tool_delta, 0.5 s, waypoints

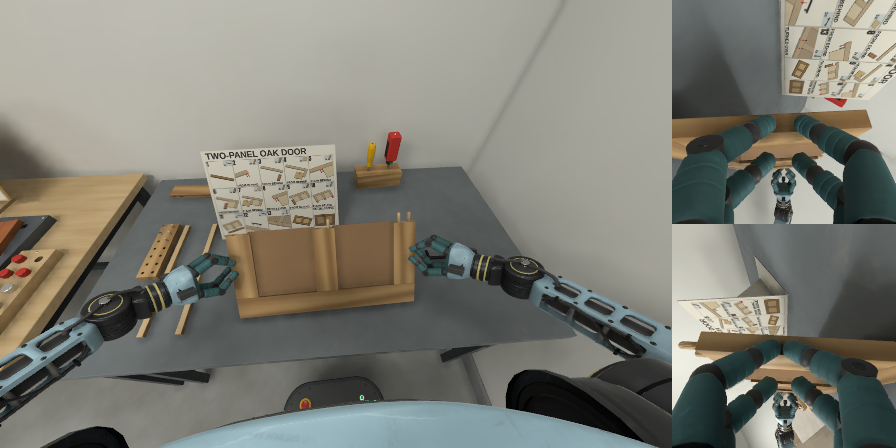R 219 520 321, -76 39 52, 5 84 -55, 1, tips 19 -10 129, 19 7 128, -19 14 130, -19 -14 131. L -277 520 273, 64 40 66, -5 -83 55, 14, tips 19 16 132, 19 -14 131, -19 -15 131, -19 15 131. Base. Camera 666, 0 78 63, 100 0 0

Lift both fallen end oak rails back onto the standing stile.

R480505490510497490511t499496502i500507503m500499500r500501500 L480495490490499510503t498502500i500500500m500500500r500500500 B500500500
